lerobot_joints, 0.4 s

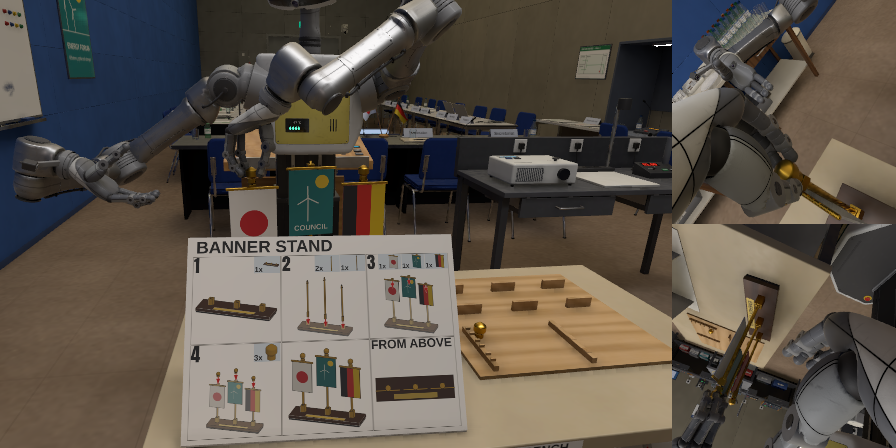R joints -10 53 20 88 -53 100 -76, 407 -427 293, 23 91 33, -10 36 -93, 104, tips 9 -10 133, 25 112 135, 7 113 135, -11 113 131. L joints 113 25 -113 85 -14 43 98, 495 -172 315, 0 0 -100, 48 88 0, 17, tips 16 -34 134, 25 -66 135, 6 -69 135, -11 -64 131. Torso joints 788. Base. Camera 1476 -156 509, -94 16 -31, 16 99 2
{"right_j1.pos": -9.9, "right_j2.pos": 52.8, "right_j3.pos": 20.3, "right_j4.pos": 88.5, "right_j5.pos": -53.1, "right_j6.pos": 100.3, "right_j7.pos": -76.3, "right_grip.pos": 100, "right_thumb_x.pos": 8.8, "right_thumb_y.pos": -10.0, "right_thumb_z.pos": 133.1, "right_index_x.pos": 24.9, "right_index_y.pos": 112.3, "right_index_z.pos": 134.9, "right_middle_x.pos": 6.5, "right_middle_y.pos": 112.7, "right_middle_z.pos": 135.3, "right_ring_x.pos": -11.4, "right_ring_y.pos": 113.1, "right_ring_z.pos": 131.3, "left_j1.pos": 112.5, "left_j2.pos": 25.0, "left_j3.pos": -112.5, "left_j4.pos": 84.9, "left_j5.pos": -13.6, "left_j6.pos": 42.9, "left_j7.pos": 98.2, "left_grip.pos": 17, "left_thumb_x.pos": 15.9, "left_thumb_y.pos": -34.1, "left_thumb_z.pos": 133.7, "left_index_x.pos": 24.8, "left_index_y.pos": -66.3, "left_index_z.pos": 135.1, "left_middle_x.pos": 6.3, "left_middle_y.pos": -69.2, "left_middle_z.pos": 135.0, "left_ring_x.pos": -11.2, "left_ring_y.pos": -63.9, "left_ring_z.pos": 131.4, "t1.pos": 787.9, "forward.pos": 0.0, "left.pos": 0.0, "turn_left.pos": 0.0}

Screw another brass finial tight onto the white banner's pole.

{"right_j1.pos": -9.9, "right_j2.pos": 52.7, "right_j3.pos": 20.3, "right_j4.pos": 88.5, "right_j5.pos": -53.2, "right_j6.pos": 100.3, "right_j7.pos": -76.4, "right_grip.pos": 100, "right_thumb_x.pos": 8.8, "right_thumb_y.pos": -9.9, "right_thumb_z.pos": 133.1, "right_index_x.pos": 24.9, "right_index_y.pos": 112.2, "right_index_z.pos": 134.9, "right_middle_x.pos": 6.5, "right_middle_y.pos": 112.7, "right_middle_z.pos": 135.4, "right_ring_x.pos": -11.4, "right_ring_y.pos": 113.1, "right_ring_z.pos": 131.4, "left_j1.pos": 109.4, "left_j2.pos": 12.1, "left_j3.pos": -109.4, "left_j4.pos": 60.7, "left_j5.pos": -17.8, "left_j6.pos": 80.8, "left_j7.pos": 64.4, "left_grip.pos": 1, "left_thumb_x.pos": 17.1, "left_thumb_y.pos": -53.1, "left_thumb_z.pos": 127.5, "left_index_x.pos": 23.3, "left_index_y.pos": -54.9, "left_index_z.pos": 131.1, "left_middle_x.pos": 6.3, "left_middle_y.pos": -61.3, "left_middle_z.pos": 132.1, "left_ring_x.pos": -11.2, "left_ring_y.pos": -62.2, "left_ring_z.pos": 131.3, "t1.pos": 788.6, "forward.pos": 0.0, "left.pos": -0.2, "turn_left.pos": 0.0}
